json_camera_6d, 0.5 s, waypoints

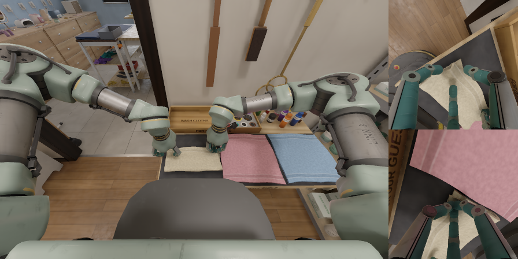R 94 92 607, 0 66 75, 0 75 -66, 0, tips 0 -3 147, 5 5 146, -5 5 147. L -112 92 574, 0 52 86, 0 -86 52, 47, tips 0 31 146, 27 -16 146, -27 -16 146. Base. Head 0 49. Camera 541, 0 -66 -75
{"right": {"position": [0.094, 0.092, 0.607], "rotation": [1.000, 0.000, 0.004, 0.003, 0.753, -0.658], "gripper": 0.000, "thumb": [0.000, -0.003, 0.147], "index": [0.005, 0.005, 0.146], "middle": [-0.005, 0.005, 0.147]}, "left": {"position": [-0.112, 0.092, 0.574], "rotation": [-1.000, 0.003, -0.002, -0.004, -0.857, 0.515], "gripper": 0.047, "thumb": [0.000, 0.031, 0.146], "index": [0.027, -0.016, 0.146], "middle": [-0.027, -0.016, 0.146]}, "base": [0.000, 0.000, 0.000], "head": [0.000, 0.849]}

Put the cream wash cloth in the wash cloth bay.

{"right": {"position": [0.095, 0.093, 0.608], "rotation": [1.000, -0.001, 0.004, 0.004, 0.760, -0.649], "gripper": 0.044, "thumb": [0.000, 0.025, 0.124], "index": [-0.028, -0.015, 0.114], "middle": [0.029, -0.017, 0.113]}, "left": {"position": [-0.116, 0.089, 0.575], "rotation": [-0.991, 0.098, 0.096, -0.038, -0.866, 0.498], "gripper": 0.047, "thumb": [0.000, 0.031, 0.147], "index": [0.027, -0.016, 0.146], "middle": [-0.027, -0.015, 0.146]}, "base": [0.000, 0.000, 0.000], "head": [-0.007, 0.849]}
